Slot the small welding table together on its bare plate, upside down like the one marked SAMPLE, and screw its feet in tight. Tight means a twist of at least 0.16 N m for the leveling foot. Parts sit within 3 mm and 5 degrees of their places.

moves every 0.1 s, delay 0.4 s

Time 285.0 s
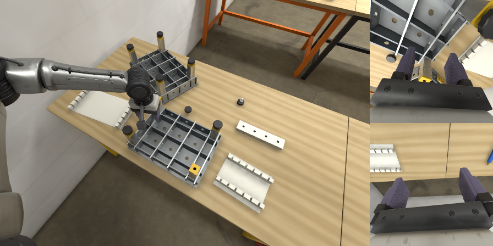C560 R633603262500600500592500461094e622524188 L464638335500600499401500510056e390563311 E523560

L525513518501483500500
L525513519501483500500
L525514519500483499500e530508506
L525514519500483499500
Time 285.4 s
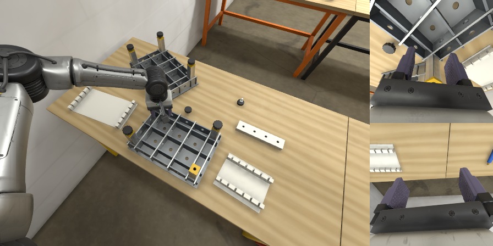C560 R633603262500600500592500461094e622524188 L475644344499600499401499484056e403566317 E523560

L525513520501483500500
L525513519501483500500
L525513519501483500500
L524513519500484500500
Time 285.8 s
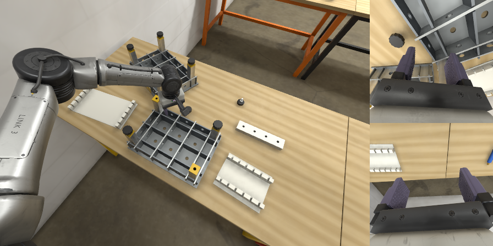C560 R633603262500600500592500461094e622523188 L486650352500600499408500460056e417570320 E523560

L520511516500486500500
L515508511501490500500
L508504506501495500500
hold
